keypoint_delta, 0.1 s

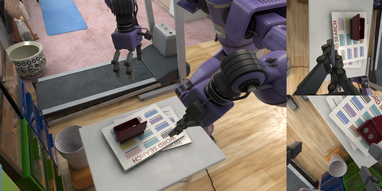R -38 505 664, 12 99 -10, -40 -4 -91, 128. L 108 479 352, -38 92 11, -61 -33 72, 0. Camera 1438, 1 70 71, 100 -1 0

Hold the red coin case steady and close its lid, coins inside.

R490520478525500485478499500 L489523500481489499482492501
